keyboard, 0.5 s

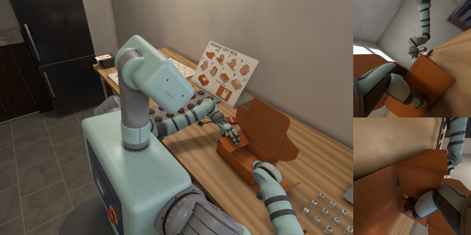R 371 731 590, 71 65 28, -44 10 89, 0, tips 13 27 103, 18 38 104, 4 37 101. L 253 708 739, 39 81 -44, -39 58 72, 61, tips 13 -4 106, 17 -81 107, 3 -75 105. Base. Camera 757, 0 61 79, 100 0 0

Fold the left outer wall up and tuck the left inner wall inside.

L> d1 f6 w3 i8 q1 l1 x3 thumb 0 -2 0 index 0 1 0
